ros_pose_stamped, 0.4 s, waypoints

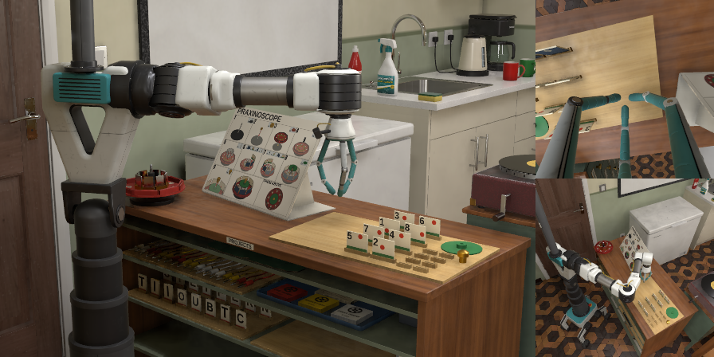R 386 -539 937, 0 1 -100, 92 38 1, 17, tips 0 -15 199, 13 8 199, -12 8 199. Base. Camera -1827 -902 1543, 94 24 -25, 24 -97 0
pose: {position: {x: 0.3858, y: -0.5388, z: 0.9371}, orientation: {x: -0.555, y: -0.832, z: -0.003, w: 0.000}}
gripper: {position: 0.0172}
thumb: {thumb_x: 0.0000, thumb_y: -0.0153, thumb_z: 0.1993}
index: {index_x: 0.0129, index_y: 0.0079, index_z: 0.1993}
middle: {middle_x: -0.0124, middle_y: 0.0078, middle_z: 0.1989}
base: {forward: 0.0000, left: 0.0000, turn_left: 0.000}

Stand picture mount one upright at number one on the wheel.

pose: {position: {x: 0.3512, y: -0.6456, z: 0.9290}, orientation: {x: -0.781, y: -0.624, z: 0.000, w: 0.000}}
gripper: {position: 0.0173}
thumb: {thumb_x: 0.0000, thumb_y: -0.0150, thumb_z: 0.1993}
index: {index_x: 0.0130, index_y: 0.0079, index_z: 0.1993}
middle: {middle_x: -0.0125, middle_y: 0.0078, middle_z: 0.1988}
base: {forward: 0.0000, left: -0.0002, turn_left: 0.000}
